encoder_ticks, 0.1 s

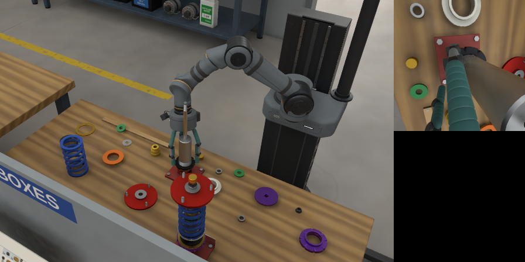R joints -18 81 45 91 4 56 139, 456 -276 68, 20 15 -97, 75 61 25, 90. Torso joints 666. Base. Camera 1413 295 1159, -67 -36 -65, -49 87 2
1842,2972,2566,3085,2099,2681,3633,90,666,0,0,2048

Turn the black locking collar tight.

1845,2975,2566,3085,2098,2681,3633,107,666,0,0,2048
